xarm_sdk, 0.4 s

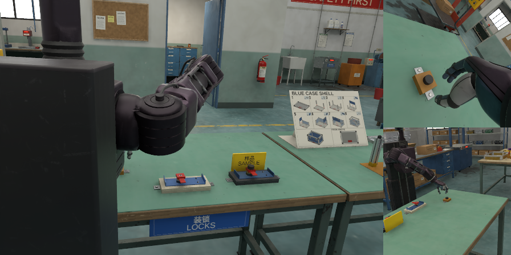R 543 21 81, 9 1 -100, 71 70 8, 36, tips 13 16 105, 20 64 106, 5 64 106, -9 34 55, -18 33 50. Base. Camera -447 -227 504, 95 1 -30, 3 -100 5
arm.set_servo_cartesian([543.2, 21.1, 81.3, 175.6, 3.2, 134.6])
arm.set_gripper_position(376)
arm.move_thumb(12.6, 15.5, 104.5)
arm.move_index(19.7, 63.7, 105.8)
arm.move_middle(5.3, 63.9, 105.5)
arm.move_ring(-8.6, 34.2, 55.2)
arm.move_little(-18.3, 32.9, 49.8)
base.move(0.0, 0.0, 0.0)

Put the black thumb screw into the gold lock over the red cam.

arm.set_servo_cartesian([550.1, 36.9, 80.2, 177.7, 2.0, 142.8])
arm.set_gripper_position(374)
arm.move_thumb(12.7, 15.3, 104.5)
arm.move_index(20.2, 63.5, 105.5)
arm.move_middle(5.3, 63.5, 105.3)
arm.move_ring(-8.9, 34.3, 54.8)
arm.move_little(-17.3, 33.0, 49.7)
